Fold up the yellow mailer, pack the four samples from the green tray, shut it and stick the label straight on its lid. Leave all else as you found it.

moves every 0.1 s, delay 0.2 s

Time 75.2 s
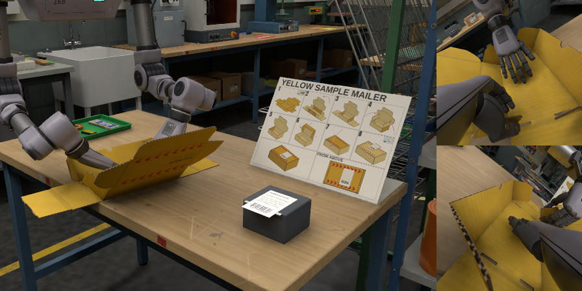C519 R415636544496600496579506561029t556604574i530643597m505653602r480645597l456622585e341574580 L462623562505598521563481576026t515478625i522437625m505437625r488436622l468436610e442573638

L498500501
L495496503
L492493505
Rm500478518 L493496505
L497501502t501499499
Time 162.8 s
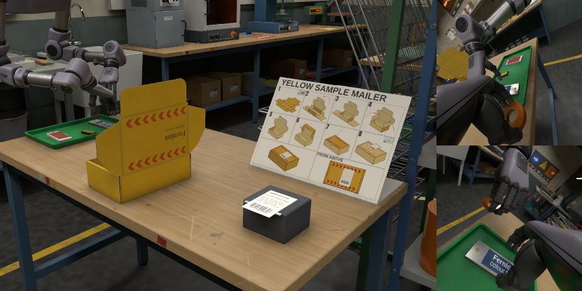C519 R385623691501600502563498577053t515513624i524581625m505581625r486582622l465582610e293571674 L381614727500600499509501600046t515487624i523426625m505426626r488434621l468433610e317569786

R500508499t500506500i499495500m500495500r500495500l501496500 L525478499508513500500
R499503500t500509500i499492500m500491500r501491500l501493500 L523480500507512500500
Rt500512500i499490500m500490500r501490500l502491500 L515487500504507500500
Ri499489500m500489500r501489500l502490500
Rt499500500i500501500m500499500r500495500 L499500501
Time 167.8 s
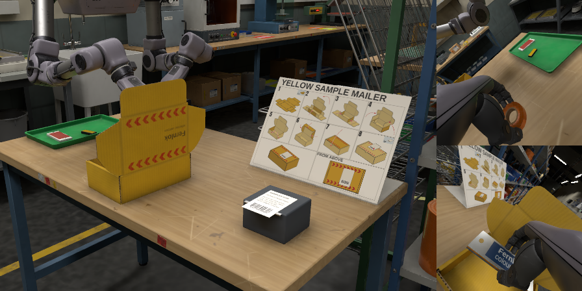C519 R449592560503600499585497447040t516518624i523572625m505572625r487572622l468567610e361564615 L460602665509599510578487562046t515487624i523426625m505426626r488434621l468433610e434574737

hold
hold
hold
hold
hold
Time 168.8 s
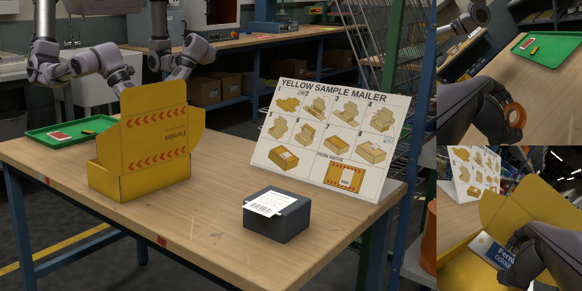C519 R446598556502600499583498444040t516518624i523572625m505572625r487572622l468567610e360565615 L462602661509599509579487559046t515487624i523426625m505426626r488434621l468433610e441574732

R494541498
R498545500
R500546501
R501542501
R500531500
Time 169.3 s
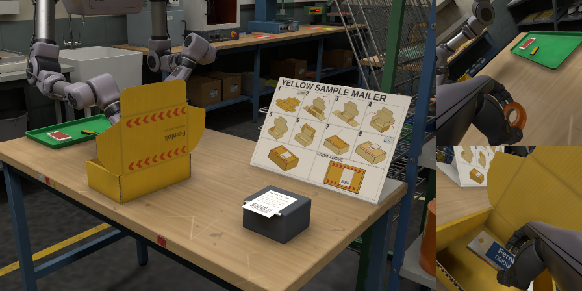C519 R443621555502600499582498443040t516518624i523572625m505572625r487572622l468567610e360567619 L462602661509599509579487559046t515487624i523426625m505426626r488434621l468433610e441574732

R500520500t501517497i499491499m500495499r500498500
R500510500t500506500i500497500m500498500r500499500
Rt500499500i500501500m500501500r500501500
Rl500501500
Ri500501500m500501500r500501500l500502500
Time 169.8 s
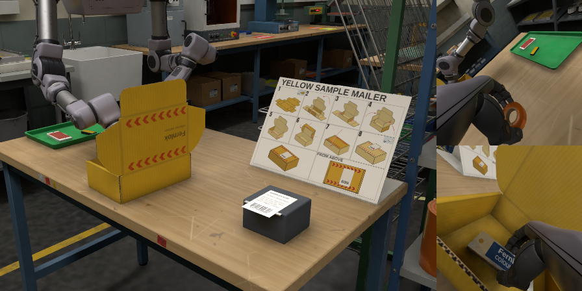C519 R443630555503600499582497443041t516517624i523573626m505573626r487572622l468567610e362567620 L462602661509599509579487559046t515487624i523426625m505426626r488434621l468433610e441574732

Rt500499500i500501500m500501500r500501500
Rt500497500i500503500m500503500r500503500l499504500
Rt500494500i501507500m500507500r499507500l499507500
Rt499494500i501505500l498509500
Rt499494500l498509500
Rt499494501
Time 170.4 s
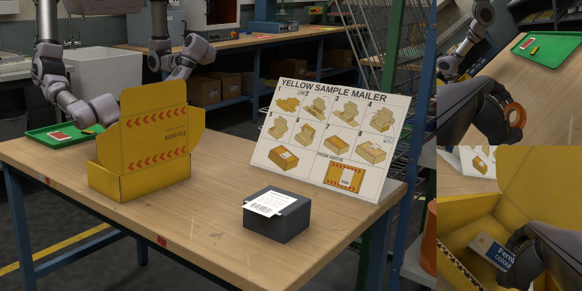C519 R443630555502600499582497443049t516515624i523579626m505578626r486578622l466573610e362567620 L462602661509599509579487559046t515487624i523426625m505426626r488434621l468433610e441574732

hold
Rm500499500
Rt499494500
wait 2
R498502502t499495500
R498497502
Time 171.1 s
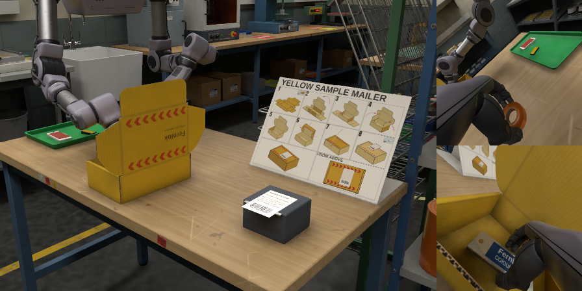C519 R444630555503600499582497443053t515512625i523580626m505580626r486580622l465581610e362567620 L462602661509599509579487559046t515487624i523426625m505426626r488434621l468433610e441574732

R499489501t499497500
R500471500t500502500
R500455499t500505500
R500449500 Lt501477497
R498451502500499501500
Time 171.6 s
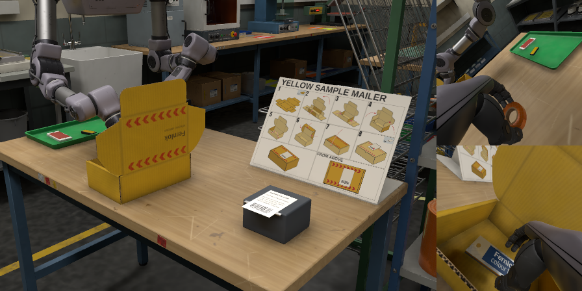C519 R443622555503600498582497443056t514509625i523580626m505580626r486580622l465581610e361567620 L462602661509599509579487559046t515487624i523426625m505426626r488434621l468433610e441574732

R488465513500492500500
R477482525501485500500
R470490531501481501500
R470490532501480500500
R471490531501480500500
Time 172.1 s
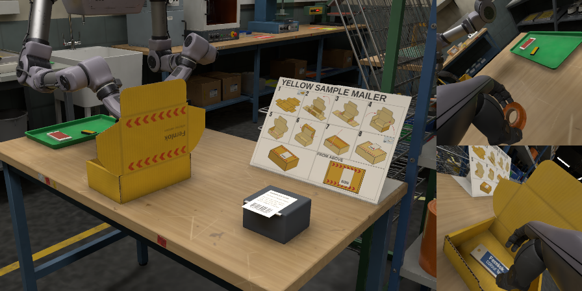C519 R437604562502600498589497455053t515513625i523580626m505580626r486580622l465581610e351566618 L461602661509599509579487559046t514488625i523426625m505426626r488434621l468433610e441574732

R470491532501480500500
R470491532501481500500
R470491532501481500500
R471490531501480501500 Lt503476497
R471490531501480501500
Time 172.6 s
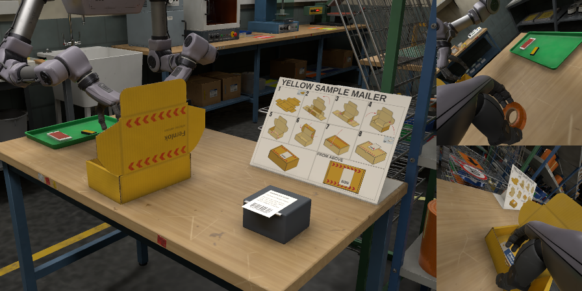C519 R421598579503600499599497489053t515513625i524580626m505580626r486580622l465581610e330562620 L461602661509599509579487559046t514488625i523426625m505426626r488434621l468433610e441574732

R471491531501480500500
R470491532501480500500
R470490532501480500500
R472491529501482500500
R482494518501489500500
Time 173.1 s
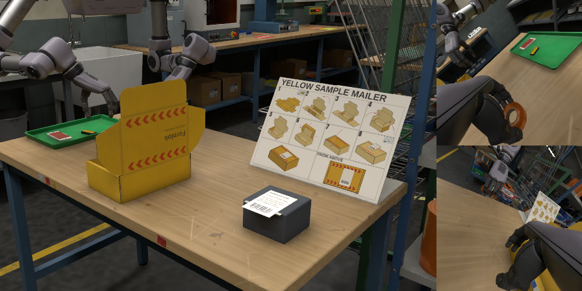C519 R406593596503600500597497525053t515513625i523580626m505580626r486580622l465581610e312552620 L462602661509599509579487559046t514488625i523426625m505426626r488434621l468433610e441574732

hold
R500500501
hold
B500499500
B500492497
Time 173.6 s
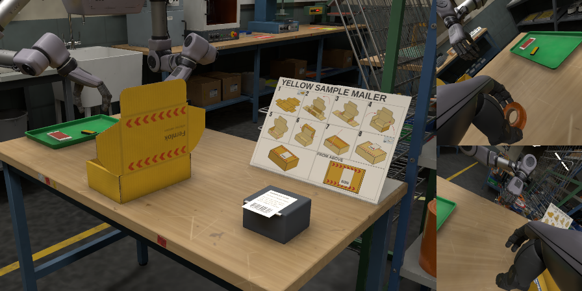C519 R400591603503600501593497538053t515513625i524580626m505580626r486580622l465581610e304545619 L462602661509599509579487559046t514488625i523426625m505426626r488434621l468433610e441574732

B500480491
B500466484
B500453479
B500443475
B499440474
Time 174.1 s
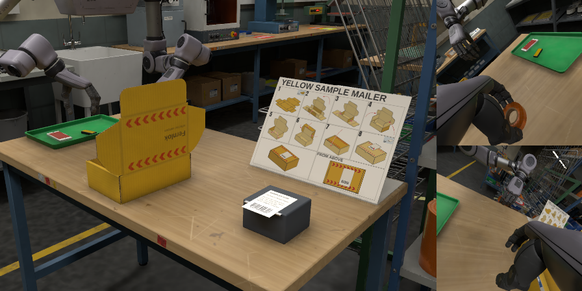C519 R390591596503600501594497534053t515513625i524580626m505580626r486580622l465581610e297545616 L453602652510599509581487557046t514488625i523426625m505426626r488434621l468433610e436574726

B499439473
B500443475
B500448477
B500458481
B500472487
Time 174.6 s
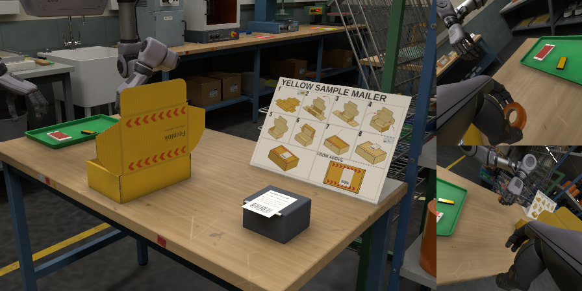C519 R355591576503600501597497525053t515513625i524580626m505580626r486580622l465581610e266545605 L424602626510599508586487549046t514488625i523426625m505426626r488434621l468433610e414574701

B500487494
hold
hold
hold
hold
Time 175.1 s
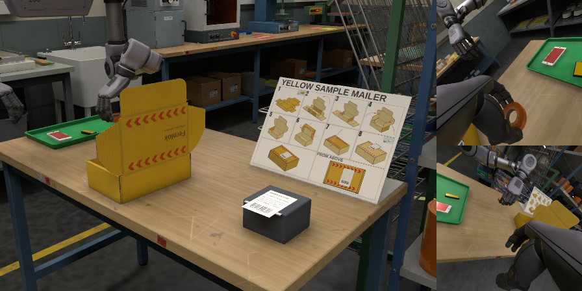C519 R344591570503600501597497522053t515513625i523580626m505580626r486580622l465581610e252545602 L414602618511599508588487546046t514488625i523426625m505426626r488434621l468433610e405574692

hold
hold
R518504515500496500500i500501500m500501500r500501500l500501500 L512501483499493501500t503476496
R536508529500492500500t500497500i500503500m500504500r500504500l499504500 L523502465497486502500
R548510535500490500500 L533501458497484502500
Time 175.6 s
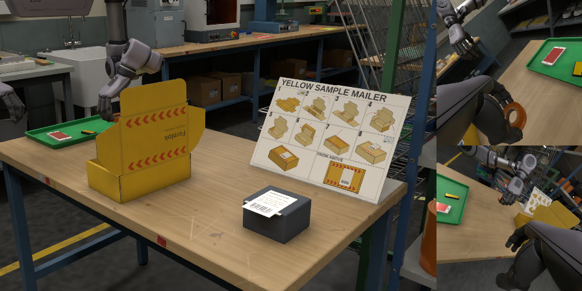C519 R346592572502600501597497524053t515513625i524580626m505580626r486580622l465581610e256549604 L415602615510599508586488549046t515488625i523426625m505426626r488434621l468433610e407574690

R544509534500490500500 L530502458497484502500
R542509535500490500500i500501500 L527503456496483502500
R542509535500490500500 L528502458496483501500
R544509535500490500500 L529502458496483501500
R542508532501491500500 L529502457496483502500
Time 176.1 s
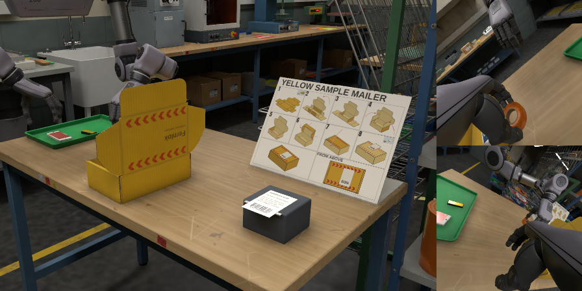C519 R367597589502600501592497540059t514510625i524583626m505584626r486584622l464585610e284569622 L429603595504600505570493571046t515488625i523426625m505427626r488434621l468433610e417573679

R526504520501495500500 L528502458496483502500
R509501508 L528502457496483501500
L526502457496484501500
L525505460496485501500
L518521475497490500500
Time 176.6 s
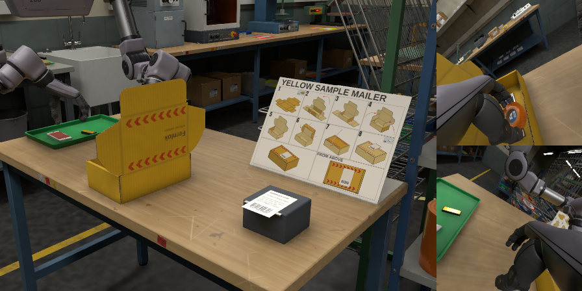C519 R381599600502600501587498549059t514510625i524583626m505584626r486584622l464585610e310573640 L445605570500600500543500590046t515488625i523426625m505427626r488434621l468433610e428567662

L506538491499496500500
L499546500
L499543501
L500532500
L499521500t502482498i500509499m500508498
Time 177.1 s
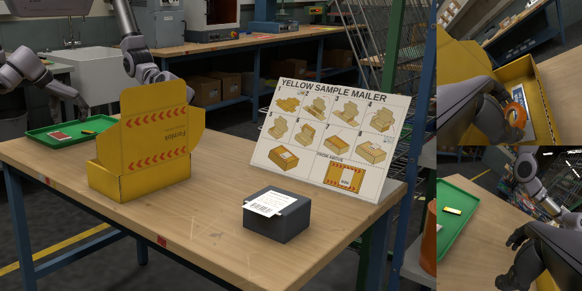C519 R381600600502600501587497549059t514510625i524583626m505584626r486584622l464585610e310573640 L449620563498600498534502594046t515488625i523426625m505427626r488434621l468433610e430565658

L499509500t500494500i500503500m500503500
Lt500501500i500499500m500499500
Lr500499500l500499500
Lt500501500i500499500m500499500r500498500l500498500
Lt500501500m500499500
